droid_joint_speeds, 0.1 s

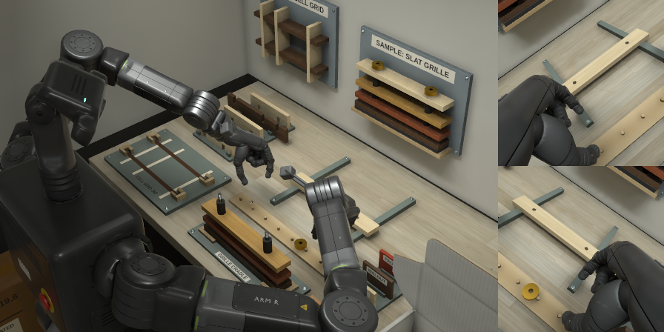R joints 75 46 -74 105 64 -60 51, 515 -115 952, -9 25 -96, 97 25 -2, 30, tips 15 15 125, 15 78 125, 6 44 74, -10 41 65, -21 39 59. L joints 112 44 -123 106 73 -35 66, 512 127 951, -9 -25 -97, -97 23 3, 29, tips 15 -16 124, 15 -77 125, 6 -44 74, -10 -40 66, -21 -39 59. Torso joints 299. Base. Camera -300 -1000 2040, 46 65 -61, 79 -61 -6

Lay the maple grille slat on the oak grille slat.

[0.18, -0.54, -0.19, -0.84, -0.29, -0.05, 0.00, 0.68, 0.000, 0.000, 0.000, 0.000, 0.000, 0.000, 0.000, 0.000, 0.000, 0.000, 0.000, 0.000, 0.000, 0.000, 0.000, -0.18, -0.58, 0.00, -0.83, -0.02, -0.20, 0.19, 0.69, 0.000, 0.000, 0.000, 0.000, 0.000, 0.000, 0.000, 0.000, 0.000, 0.000, 0.000, 0.000, 0.000, 0.000, 0.000, -0.018, 0.000, 0.000, 0.00]
